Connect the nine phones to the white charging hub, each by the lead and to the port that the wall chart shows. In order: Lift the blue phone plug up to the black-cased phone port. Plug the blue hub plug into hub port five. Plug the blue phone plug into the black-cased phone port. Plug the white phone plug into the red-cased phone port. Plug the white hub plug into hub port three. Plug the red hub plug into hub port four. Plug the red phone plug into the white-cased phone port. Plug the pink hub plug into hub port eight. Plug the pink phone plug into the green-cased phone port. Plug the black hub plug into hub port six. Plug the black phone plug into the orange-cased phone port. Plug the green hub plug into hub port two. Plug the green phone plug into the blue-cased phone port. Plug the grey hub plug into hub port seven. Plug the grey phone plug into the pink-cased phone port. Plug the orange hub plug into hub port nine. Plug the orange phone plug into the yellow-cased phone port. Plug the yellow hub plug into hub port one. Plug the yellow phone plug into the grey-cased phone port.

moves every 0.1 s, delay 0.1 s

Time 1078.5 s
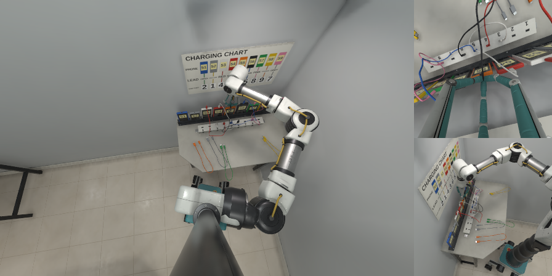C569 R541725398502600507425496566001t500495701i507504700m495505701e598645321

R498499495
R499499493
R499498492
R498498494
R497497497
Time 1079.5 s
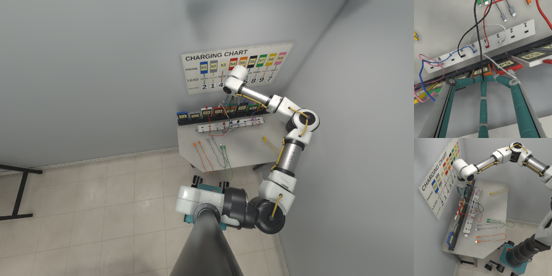C569 R541725397502600507425497566001t500495701i507504700m495505701e598644321

R498498505
R498498503
hold
hold
hold
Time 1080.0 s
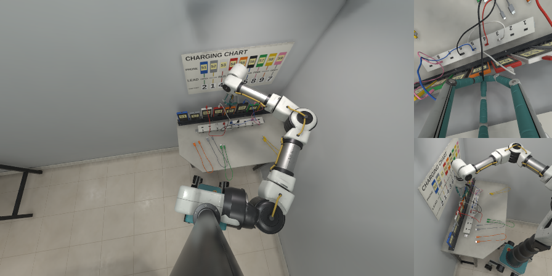C569 R540725399502600507425497566001t500495701i507504700m495505701e596645322

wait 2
R500499499
R500499500
R501498500
hold
R500498500
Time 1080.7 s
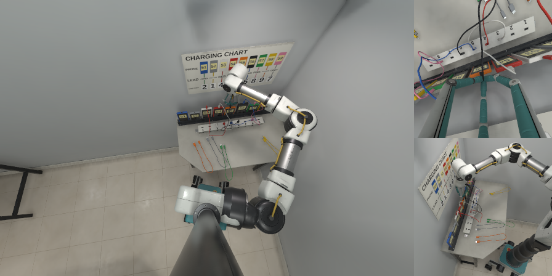C569 R541725399502600507425496566001t500495701i507504700m495505701e596645322

R500498501
hold
hold
R498499499
hold
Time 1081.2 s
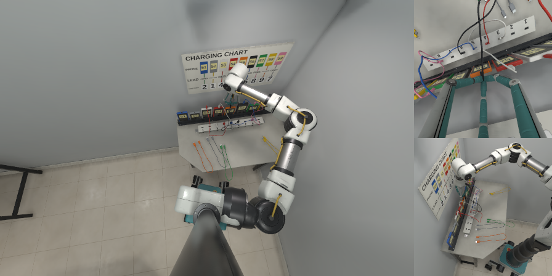C569 R541724400502600507425497566001t500495701i507504700m495505701e596645322

hold
hold
hold
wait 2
R500498499
R500498500
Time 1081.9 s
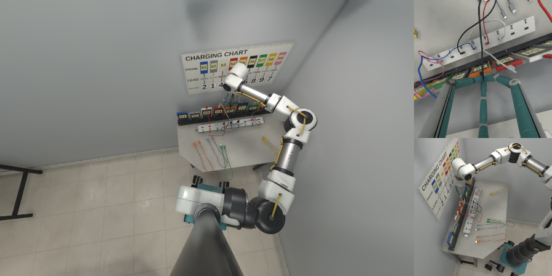C569 R541724400502600507425496566001t500495701i507504700m495505701e596645322

R501498500
R500498501
hold
hold
hold
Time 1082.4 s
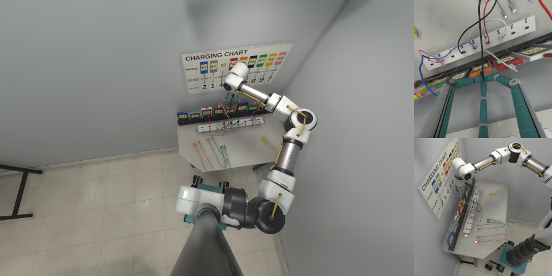C569 R542724400502600507425497566001t500495701i507504700m495505701e596645322

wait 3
R499499500
R500499500
hold
R501499500
R500498501
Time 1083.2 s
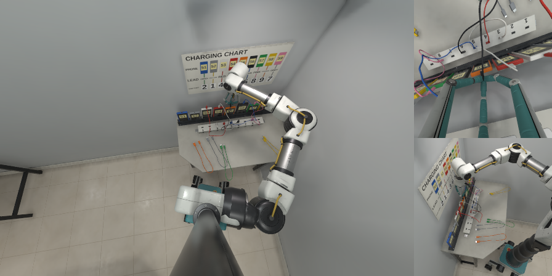C569 R542724401502600507425496566001t500495701i507504700m495505701e596645322

R500498501
hold
hold
hold
hold
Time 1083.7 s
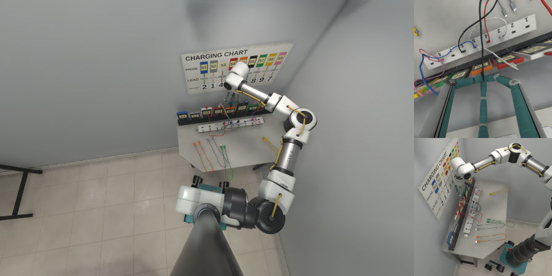C569 R542724401502600507425496566001t500495701i507504700m495505701e596645322

hold
Rt500510496i489493496m512492495
R499500498t500511496m512491495
R500500497
R500501496
R500501496
R500501496
R500501496
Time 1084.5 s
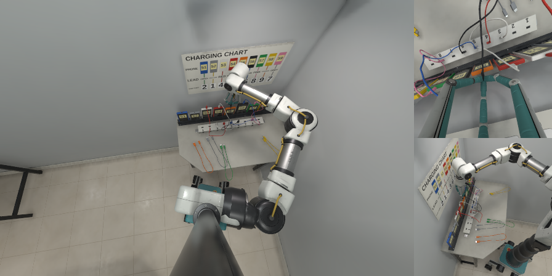C569 R543724400502600507425496566001t500495701i507504700m495505701e597645322

R500501496i488492495m513491494
Rt500513495i486491494m515490493
R499501497t500515494i484490493m517489492
R499501498t500516493i482489492m519487491
Rt500518493i480488491m520486490
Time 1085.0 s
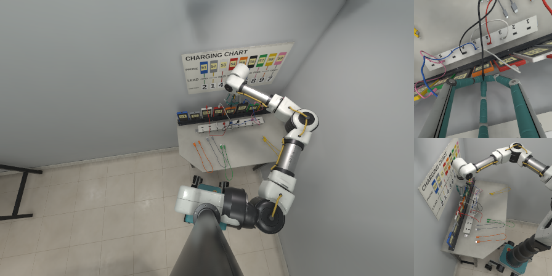C569 R543725400502600507425496566001t500495701i506504700m495505701e598645321

Rt500519492i478487490m522485489
hold
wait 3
Rt500522490i475485487m526483486
R499501499t500523490i474484487m527483486
hold
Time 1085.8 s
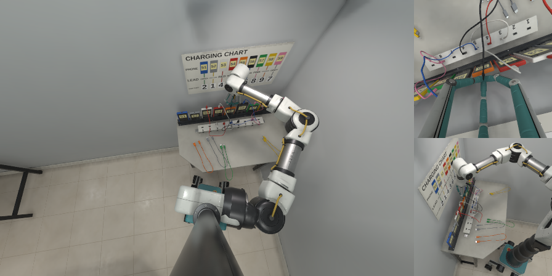C569 R543725400502600507425496566000t500495700i506504700m495505700e598645321

R498501498
R499501498
hold
R500502500
R499502500
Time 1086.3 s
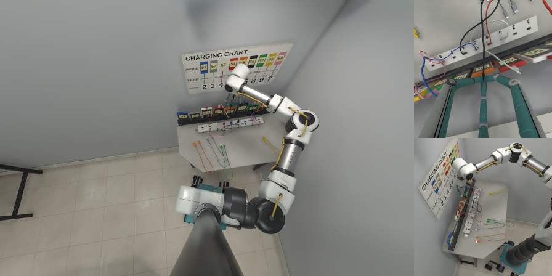C569 R543725399502600508425496566000t500495700i506504700m495505700e598645321

hold
R498502498
hold
R499502498
hold
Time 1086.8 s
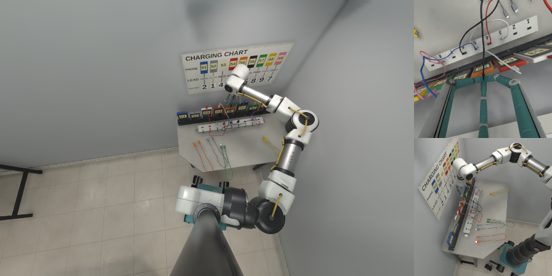C569 R543725400502600508425496566000t500495700i506504700m495505700e598645321

R499502499
hold
hold
R499502499
hold
hold
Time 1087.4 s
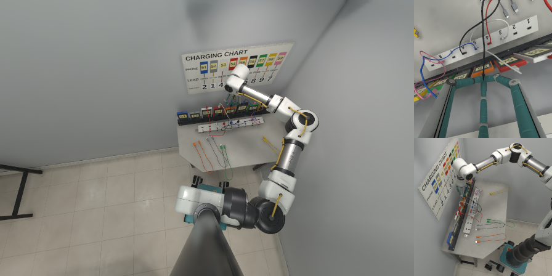C569 R543725400502600508425496566000t500495700i506504700m495505700e598646321

R499503499
hold
hold
R498503498
R499504498
hold
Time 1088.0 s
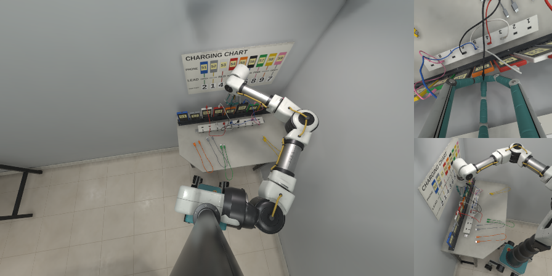C569 R543726400502600508425496566000t500495700i506504700m495505700e598646321

R500504499
R499504499
R499505498
hold
R499505497
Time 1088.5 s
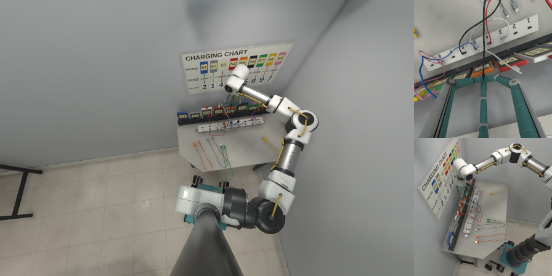C569 R543726400501600508425496566000t500495700i506504700m495505700e598646321

R500505498
R500506498
R499506499
hold
hold
hold
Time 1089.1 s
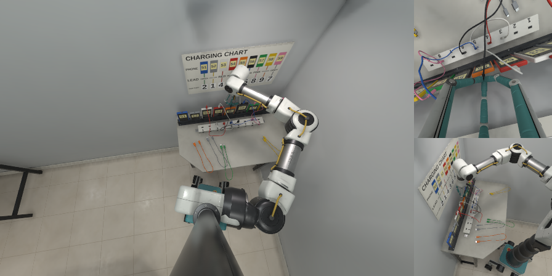C569 R543726400501600508425496566000t500496700i506505700m496506700e598646322

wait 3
R499505497
R500506496
R500506495
hold
R500507496
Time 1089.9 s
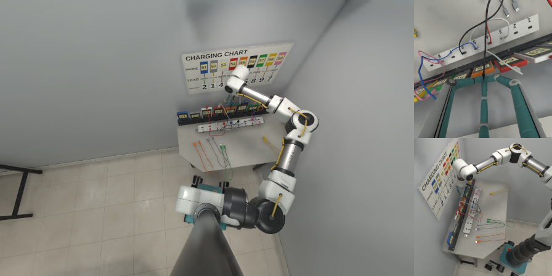C569 R543726400501600508425496566000t500496700i505505699m496507700e598646321

hold
R500508498
hold
R499508498
R499508497
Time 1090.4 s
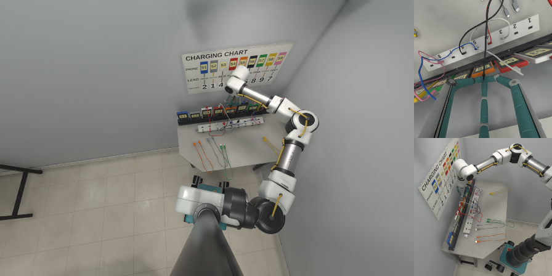C569 R544727400501600508425495566000t500496700i505505699m496507700e599647321

hold
R500508497
R500509497
R499509498
Re497501502
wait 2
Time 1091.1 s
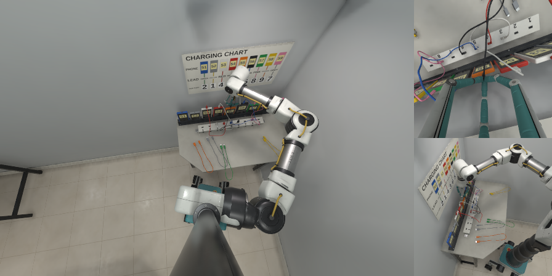C569 R543727400501600509425495566000t500496700i505505699m496507700e599647322

hold
hold
hold
R500508495
R500508494
R500508493
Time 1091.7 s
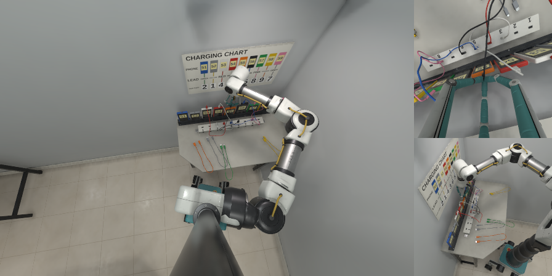C569 R543727400501600509425495566000t500496700i505505699m496507700e599646322

R499508494
R500508495
hold
R501508498
R500508498
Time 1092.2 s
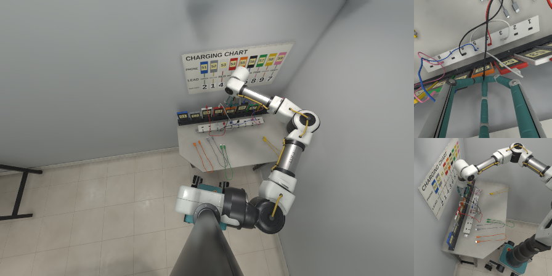C569 R544727399501600509425495566000t500496700i505505699m497507700e600646321

hold
R499509497
hold
R500508497
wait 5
R500507498t500521491i476484488m523481487
R500505499t500520492i477484489m522482488
R500503499t500519492i478485489
R499502500i479485490m521482489
R499501500m521483489
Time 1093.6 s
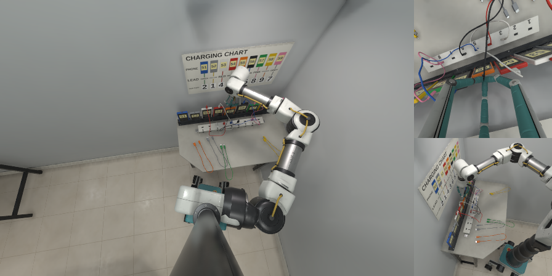C569 R543727399501600508425496566000t500496700i505505699m497507700e599646321

R499500500t500518492
R499498500m520483489
R498498501
R498497502i480486490
R498497503t500518493
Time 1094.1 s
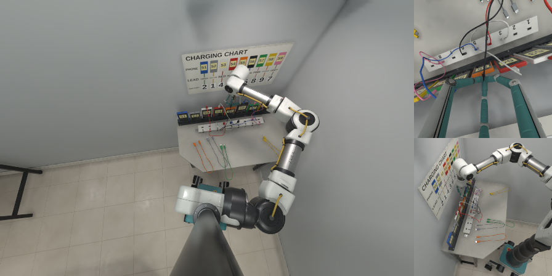C569 R543726399501600508425496566000t500495700i505505699m497506700e598645321

R498497503
R497497503
Rt500516494i483488492m517486491
R497498501t500511496i488491495m511489494
Rt500510497i490492497m509490496
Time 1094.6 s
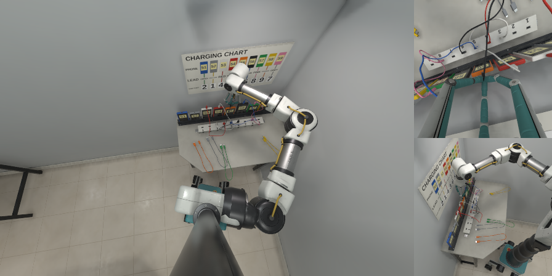C569 R543725401502600507425496566000t500495700i505505699m497506700e596645322

Ri490492496m509490495
hold
hold
hold
hold
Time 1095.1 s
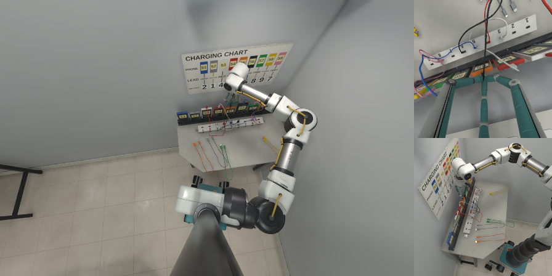C569 R542725401502600507425496566000t500495700i505505700m497506700e596645322

R500499499
R501499499
R502499498
hold
hold
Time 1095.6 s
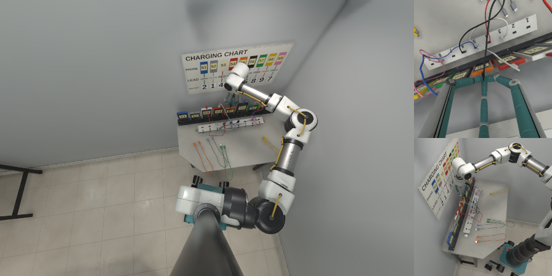C569 R543725401502600507425496566000t500495700i505505700m497506700e597645322

R499499499
hold
hold
hold
R499500498t500513495i487491494m512489493
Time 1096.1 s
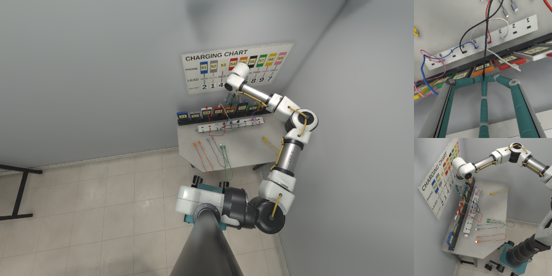C569 R543724401502600507425496566000t500495700i505505700m497506700e597645321

R499501497t500514495i486490494m513488493
R499502497
R499502497
R499503498t500516494i483489493m516487492
R499503498t500518493i481487491m519485490
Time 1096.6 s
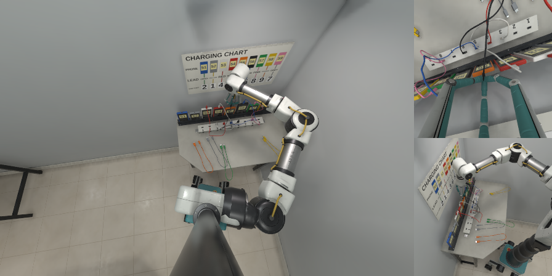C569 R543725400502600507425496566000t500495700i505505700m497506700e598645321

R498503497t500520492i478485489m521483488
R498503497t500522490i475484487m524482486
R499504497t500524489i473483485m527481484
R501504498t500525489i472482485m528480484
R501504499
